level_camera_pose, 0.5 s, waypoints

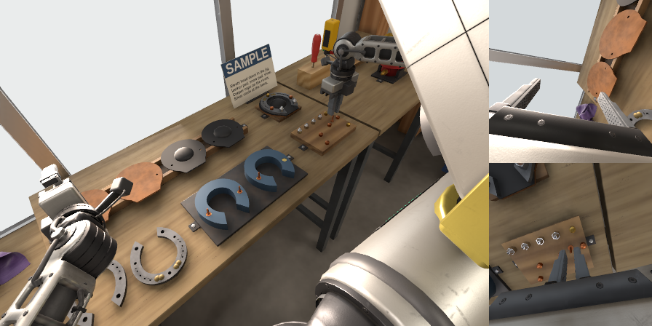R 264 517 730, 0 100 0, 82 0 57, 15. L -358 383 304, -62 34 71, 23 94 -26, 110. Base. Camera 582, -4 72 70, 100 6 0
R566629432500600500582500557015 L411596326438534571523594474110 B500500500

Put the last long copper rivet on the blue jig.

R566634432500600500582500557015 L411596326439534571522594474110
